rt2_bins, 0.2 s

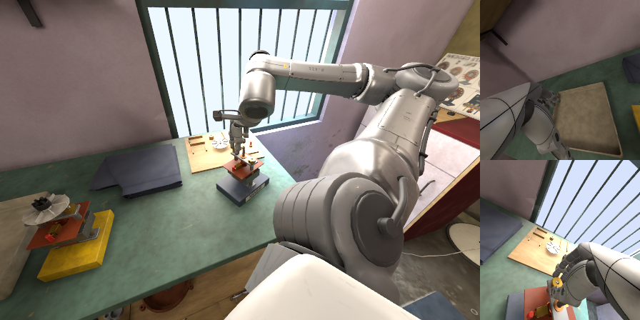R 405 -461 157, 6 5 -100, 72 -70 1, 15, tips 16 35 134, 27 66 135, 7 66 135, -11 47 60. L 658 190 276, 0 0 -100, -100 0 0, 104, tips 9 10 133, 25 -112 135, 6 -113 135, -11 -113 131. Base. Head -54 38. Camera 105 -70 499, 46 -63 -62, -81 -59 0

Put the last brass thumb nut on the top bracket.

0 128 129 128 128 128 84 254 128 128 129 128 129 128 128 129 128 128 128 128 128 128 128 128 128 128 0 128 128 128 128 128 128 128 128 128 128 128 128 128 128 128 128 128
